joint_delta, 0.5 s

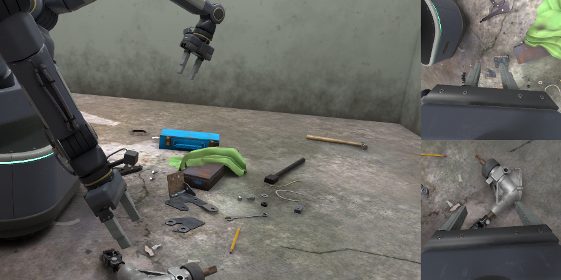R joints 49 67 18 107 11 -27 116, 467 -324 148, 51 3 -86, 0 -100 -4, 102. L joints -6 62 -57 58 35 92 -90, 526 331 398, -31 -27 -91, 74 53 -41, 40. Torso joints 10. Camera 612 -1168 612, 1 96 -28, 100 2 9

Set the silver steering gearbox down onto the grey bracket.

R527551494399487516506500 L500499500500500500500500
